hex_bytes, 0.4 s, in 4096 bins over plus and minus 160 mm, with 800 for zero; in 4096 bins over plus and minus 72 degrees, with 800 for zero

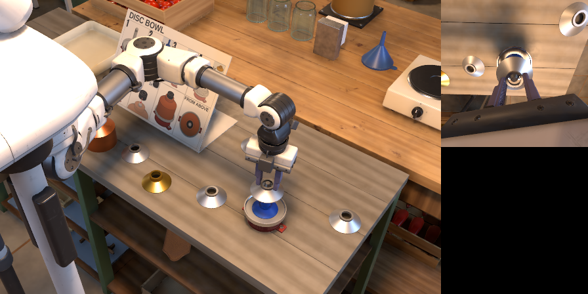R 127 943 884, -1 100 0, 92 1 -40, 34. Base. Camera 1087, 1 68 73, 100 -1 0

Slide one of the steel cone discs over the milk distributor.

8088009D7800800800CCC800800800
